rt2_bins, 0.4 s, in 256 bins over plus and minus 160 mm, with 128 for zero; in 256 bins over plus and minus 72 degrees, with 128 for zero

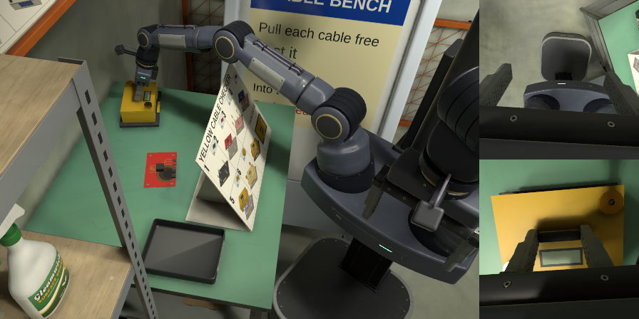R 196 -877 85, 23 -22 -95, -69 -72 0, 49. L 437 88 511, 0 0 -100, 0 -100 0, 110. Base. Camera 828 99 987, -52 -42 -74, -66 75 4

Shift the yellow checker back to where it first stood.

0 129 128 118 128 128 128 106 128 129 128 128 128 128 0 128 128 128
